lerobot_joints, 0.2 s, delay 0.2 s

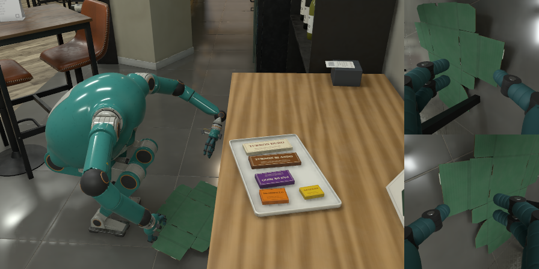R joints 45 96 -60 116 126 -15 -88, 351 -294 223, 5 57 -82, 24 79 57, 54, tips 0 -36 145, 12 35 147, -12 35 147. L joints 53 72 -32 73 119 -74 -109, 469 342 223, -21 -68 -71, 6 71 -70, 55, tips 0 36 146, 12 -36 147, -12 -35 147. Torso joints 6. Base. Camera 823 -1577 1487, -17 85 -50, 98 18 -3
{"right_j1.pos": 44.8, "right_j2.pos": 96.4, "right_j3.pos": -59.6, "right_j4.pos": 116.2, "right_j5.pos": 125.7, "right_j6.pos": -14.8, "right_j7.pos": -87.7, "right_grip.pos": 43, "right_thumb_x.pos": 0.0, "right_thumb_y.pos": -36.4, "right_thumb_z.pos": 145.4, "right_index_x.pos": 11.5, "right_index_y.pos": 34.9, "right_index_z.pos": 147.0, "right_middle_x.pos": -11.5, "right_middle_y.pos": 35.2, "right_middle_z.pos": 146.9, "left_j1.pos": 53.5, "left_j2.pos": 72.3, "left_j3.pos": -31.9, "left_j4.pos": 73.1, "left_j5.pos": 119.4, "left_j6.pos": -73.6, "left_j7.pos": -109.0, "left_grip.pos": 43, "left_thumb_x.pos": 0.0, "left_thumb_y.pos": 36.4, "left_thumb_z.pos": 145.6, "left_index_x.pos": 11.5, "left_index_y.pos": -35.5, "left_index_z.pos": 147.2, "left_middle_x.pos": -11.5, "left_middle_y.pos": -35.5, "left_middle_z.pos": 146.9, "t1.pos": 5.5, "forward.pos": 0.0, "left.pos": 0.0, "turn_left.pos": 0.0}

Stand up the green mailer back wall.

{"right_j1.pos": 22.7, "right_j2.pos": 79.8, "right_j3.pos": -36.7, "right_j4.pos": 96.4, "right_j5.pos": 143.5, "right_j6.pos": -32.3, "right_j7.pos": -119.7, "right_grip.pos": 44, "right_thumb_x.pos": 0.0, "right_thumb_y.pos": -36.1, "right_thumb_z.pos": 145.5, "right_index_x.pos": 11.5, "right_index_y.pos": 35.0, "right_index_z.pos": 147.0, "right_middle_x.pos": -11.5, "right_middle_y.pos": 34.7, "right_middle_z.pos": 146.9, "left_j1.pos": 57.6, "left_j2.pos": 65.0, "left_j3.pos": -36.4, "left_j4.pos": 58.7, "left_j5.pos": 119.0, "left_j6.pos": -76.7, "left_j7.pos": -117.9, "left_grip.pos": 44, "left_thumb_x.pos": 0.0, "left_thumb_y.pos": 36.9, "left_thumb_z.pos": 145.6, "left_index_x.pos": 11.5, "left_index_y.pos": -35.9, "left_index_z.pos": 147.2, "left_middle_x.pos": -11.5, "left_middle_y.pos": -35.8, "left_middle_z.pos": 147.0, "t1.pos": 5.0, "forward.pos": 0.1, "left.pos": -0.1, "turn_left.pos": 0.0}
